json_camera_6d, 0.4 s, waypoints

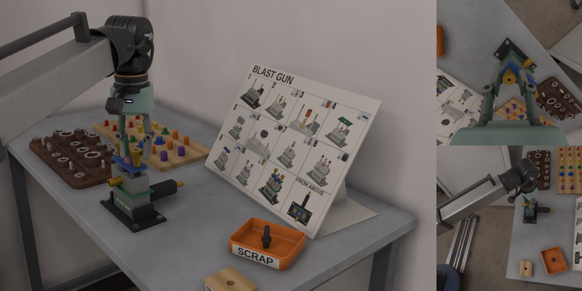R -166 9 945, -1 93 37, -99 -6 13, 35. Camera 522, 1 -93 -37
{"arm": {"position": [-0.166, 0.009, 0.945], "rotation": [-0.138, 0.368, -0.919, -0.990, -0.058, 0.125], "gripper": 0.035}}

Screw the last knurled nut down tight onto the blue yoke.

{"arm": {"position": [-0.166, 0.003, 0.942], "rotation": [0.499, 0.326, -0.803, -0.867, 0.180, -0.465], "gripper": 0.035}}
